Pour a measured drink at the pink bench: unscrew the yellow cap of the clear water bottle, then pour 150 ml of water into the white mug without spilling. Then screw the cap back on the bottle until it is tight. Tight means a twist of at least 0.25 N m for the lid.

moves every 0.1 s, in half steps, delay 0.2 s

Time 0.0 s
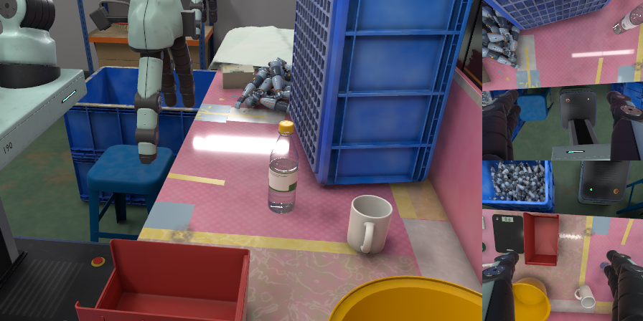C530 R470566398500600500510500599152t500408677i515590678m485590678e385484421 L472565546500600500490500401152t500592677i515409678m485409678e395475585

hold
R500502502500504498500t500504500i500497500m500497500 L500500498500504500500t500496500i500504500m500504500
R501504506500508496500t500507500i500493500m500493500 L503500494500512500500t500493500i500508500m500508500
R503510512501516492500t500510500i500490500m500490500 L504500486500526500500t500490500i500510500m500510500
R506516519502526486500t500510500i500489500m500489500 L507500477500540500500t500489500i500510500m500510500
R507524527504538480500t500509500i500490500m500490500 L510500469500554500500t500491500i500510500m500510500
R508528535505546476500t500508500i500489500m500489500 L512502463500568500500t500492500i500511500m500511500
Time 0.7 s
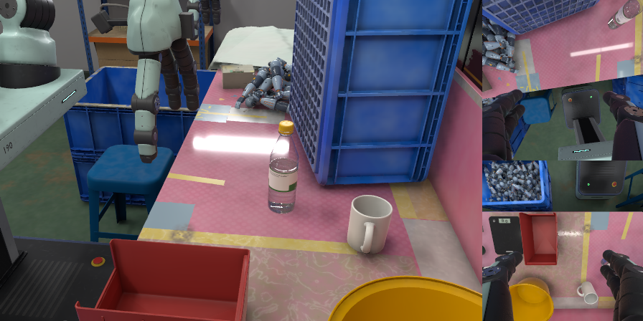C530 R471568400506600500522499598139t500418677i515580679m485580679e382482421 L473565543500600500472500404139t500582677i515420678m485420678e397476584

R509534541507552473500t500506499i500490499m500490499 L513502459500576500500t500494500i500511500m500511500
R509536543509556471500t500506499i500490499m500490499e465472526 L513502457500578500500t500494500i500511500m500511500
R509536543513556469500t500506500i500490500m500490500e473472539 L513502457500576500500t500494500i500511500m500511500
R511534544515554470500t500507500i500495500m500495500e480476538 L515504457498576500500t500493500i500511500m500511500
R509536541517554470500t500508500i500495500m500495500e483482526 L515504459498576500500t500492500i500511500m500511500
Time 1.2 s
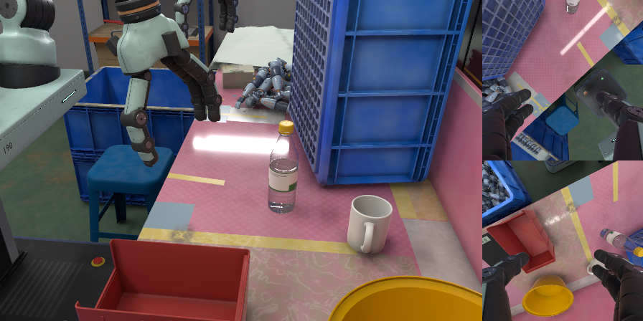C530 R474577410529596499562482576112t500429676i515564678m485564678e374476427 L476566532500600500418500442112t500571677i515436678m485436678e404480580

R509538541519552470500t500501500i500499500m500499500e488488521 L513504457500576500500t500492500i500511500m500511500
R511538542524552468500t500504501i500492500m500492500 L513506455500578498500t500491500i500512500m500512500
R511538544528550469500t500499500i500499500m500499500 L513508455500578500500t500491500i500512500m500512500
R511538546530550469500t500503500 L515506457500578500500t500491500i500512500m500512500
R513538544530546469500t500505500i500499500m500499500 L515506457500578500500t500491500i500510500m500510500
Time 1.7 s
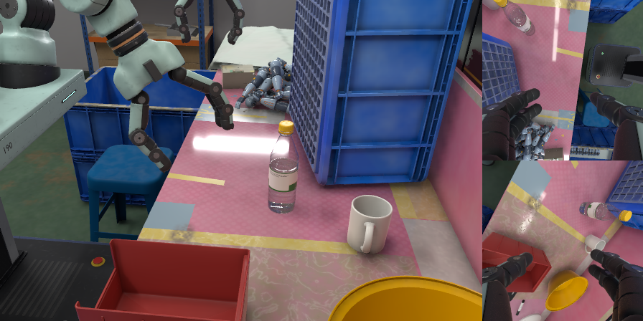C530 R478587421553585497580451534099t500435677i515557678m485557678e372473433 L480567521500600500400500509083t500559677i515453678m485453678e411485575

R513538542532544467500t500504500i500501500m500501500 L513508459500576500500t500491500i500505500m500505500
R512538540534542468500i500501500m500501500 L513510459498574500500t500490500i500504500m500504500
R510536537536538470500 L513508457498574500500t500489500
R512536540538536470500 L513508459500572500500t500498499
R514536540540534468500 L513510459500572498500t500492498i500508498m500508498
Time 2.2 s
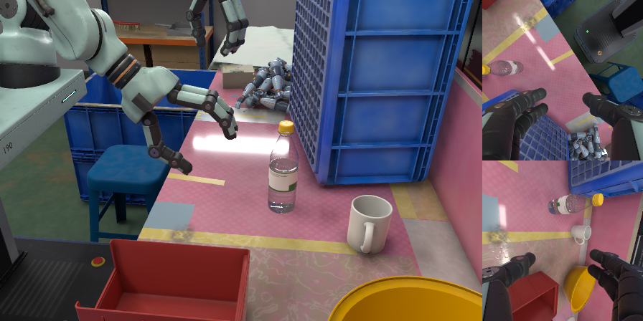C530 R482597432573568494567427484097t500439677i515559678m485559678e381476435 L483569510499600500430500571060t500544677i515463678m485463678e417491568

R514536540542530468500 L513510459500572500500t500498500i500501500m500501500e525528479
R512536540542528468500 L514510463500572500500t500497500i500501500m500501500
R511536542544526469500 L514512461500572500500t500498501i500497501m500497501
R513536542546524469500 L513512459500572498500t500498500i500498500m500498500
R514538540548522467500 L513512459500574500500
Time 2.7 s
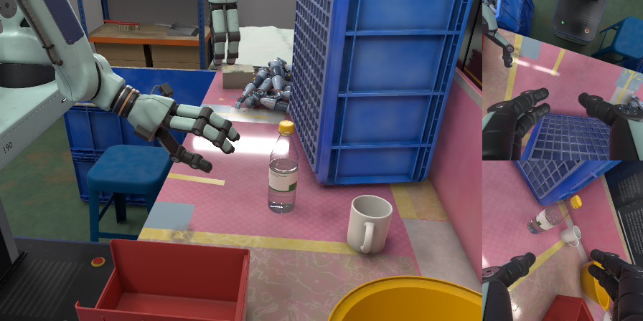C530 R485606443587548492535427441098t500439677i515559678m485559678e398489431 L487572499500600500489500599052t500540677i515465678m485465678e424498561

R514538540548520465500 L513512459500574500500
R513538542550518465500 L513514457498574500500
R513538542550516465500 L513514457498576500500e520538468
R513538542550512465500 L513516459500576500500e518542466
R513538542550510467500 L515518459500576500500
